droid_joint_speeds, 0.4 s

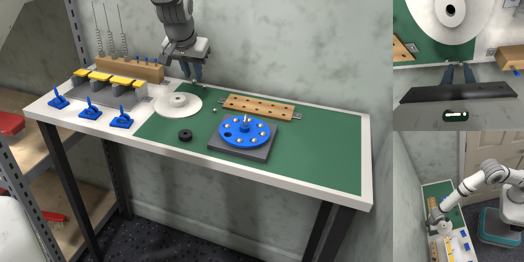R joints -34 51 82 -7 23 11, 666 389 802, 36 18 -92, -47 89 -1, 24. Torso joints 443. Camera 189 -224 1192, 49 63 -60, 78 -63 -2

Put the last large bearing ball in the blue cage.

[-0.02, 0.03, -0.06, -0.01, 0.03, 0.03, 0.78, 0.000]
